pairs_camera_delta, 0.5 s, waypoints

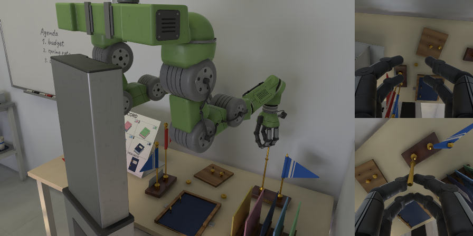R 371 112 1226, -2 93 36, 43 34 -84, 0, tips 18 -6 146, 18 6 146, -18 6 146, -18 -6 146. L 115 -38 1427, -2 93 36, 88 19 -44, 34, tips 18 25 147, 18 -25 146, -18 -25 146, -18 25 146. Base. Camera 815, 2 -93 -36

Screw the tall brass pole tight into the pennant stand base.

R: position x=+0 y=+0 z=+0 grip=+16 thumb thumb_x=+0 thumb_y=-10 thumb_z=+0 index index_x=+0 index_y=+11 index_z=+1 middle middle_x=+0 middle_y=+10 middle_z=+1 ring ring_x=+0 ring_y=-10 ring_z=+1 | L: position x=+0 y=+0 z=+0 grip=+1 index index_x=+0 index_y=+0 index_z=+1 middle middle_x=+0 middle_y=+0 middle_z=+1 ring ring_x=+0 ring_y=+1 ring_z=+1 | base forward=+0 left=+0 turn_left=+0.0
